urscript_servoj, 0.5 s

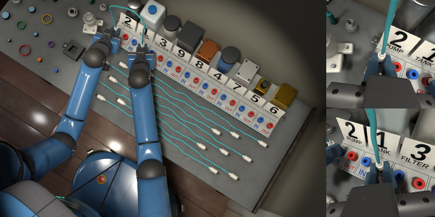R joints -39 31 63 -8 -47 11, 638 204 62, 63 38 -68, 51 -86 0, 14. L joints 11 9 95 -3 -58 4, 641 330 61, 70 18 -69, 24 -97 0, 13. Torso joints 641. Base. Camera 274 -115 1497, 14 9 -99, 52 -86 0
servoj([-0.6767, 0.5334, 1.0994, -0.1390, -0.8191, 0.1930]) # right
rq_move(218) # right
servoj([0.1836, 0.1559, 1.6658, -0.0518, -1.0092, 0.0645]) # left
rq_move(219) # left
set_torso([0.641])
set_base([0.000, 0.000, 0.0000])

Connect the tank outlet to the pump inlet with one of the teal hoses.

servoj([-0.6765, 0.5357, 1.0925, -0.1391, -0.8152, 0.1934]) # right
rq_move(191) # right
servoj([0.1859, 0.1568, 1.6626, -0.0498, -1.0074, 0.0620]) # left
rq_move(192) # left
set_base([0.000, 0.000, -0.0001])
